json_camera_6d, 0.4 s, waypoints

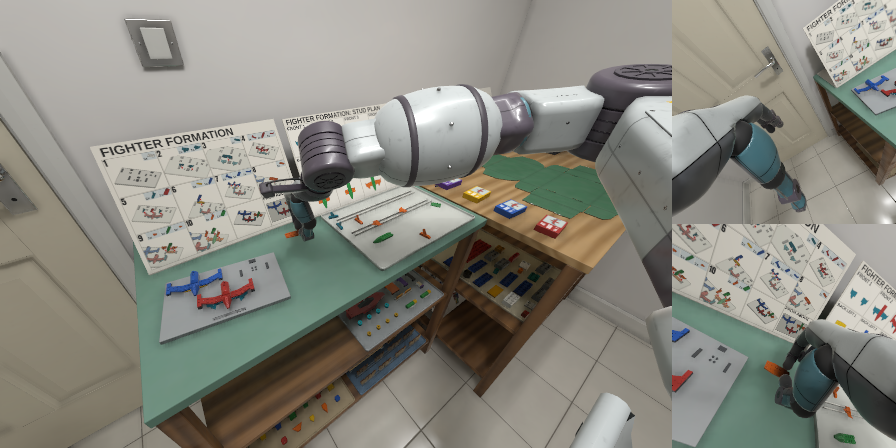R -80 20 607, 1 82 57, -39 -53 76, 2, tips 24 42 133, 27 74 135, 9 55 79. L -489 151 137, 0 81 58, 55 48 -68, 119, tips 22 14 152, 30 -130 154, 6 -130 154. Base. Head -34 36. Camera 446, 0 -81 -58
{"right": {"position": [-0.080, 0.020, 0.607], "rotation": [-0.922, 0.227, -0.314, -0.387, -0.527, 0.756], "gripper": 0.002, "thumb": [0.024, 0.042, 0.133], "index": [0.027, 0.074, 0.135], "middle": [0.009, 0.055, 0.079]}, "left": {"position": [-0.489, 0.151, 0.137], "rotation": [0.832, -0.322, 0.451, 0.555, 0.484, -0.677], "gripper": 0.119, "thumb": [0.022, 0.014, 0.152], "index": [0.030, -0.130, 0.154], "middle": [0.006, -0.130, 0.154]}, "base": [0.000, 0.000, 0.000], "head": [-0.587, 0.623]}

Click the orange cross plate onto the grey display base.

{"right": {"position": [-0.162, 0.056, 0.587], "rotation": [-0.922, 0.227, -0.314, -0.387, -0.527, 0.756], "gripper": 0.000, "thumb": [0.025, 0.046, 0.132], "index": [0.028, 0.070, 0.134], "middle": [0.009, 0.055, 0.080]}, "left": {"position": [-0.489, 0.150, 0.136], "rotation": [0.832, -0.324, 0.449, 0.554, 0.485, -0.676], "gripper": 0.119, "thumb": [0.022, 0.014, 0.152], "index": [0.030, -0.130, 0.154], "middle": [0.006, -0.130, 0.154]}, "base": [0.000, 0.000, 0.000], "head": [-0.585, 0.624]}
